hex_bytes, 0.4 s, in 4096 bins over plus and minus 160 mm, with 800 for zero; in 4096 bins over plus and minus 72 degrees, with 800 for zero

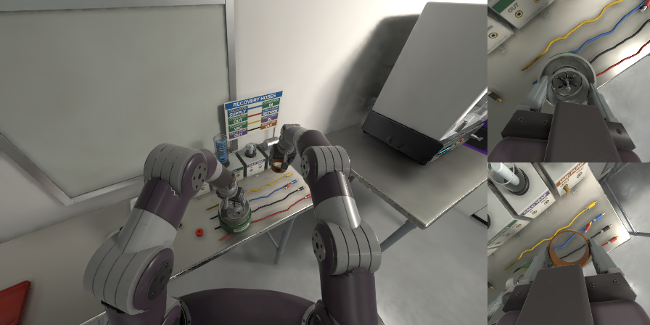R 168 590 629, -1 95 32, 100 0 4, 76. L -42 664 467, 10 95 30, 95 -1 -31, 75. Base. Camera 817, 0 69 73, 100 0 0

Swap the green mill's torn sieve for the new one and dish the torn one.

8008008008008008004A675C7FC9DE8008008004D9800800800
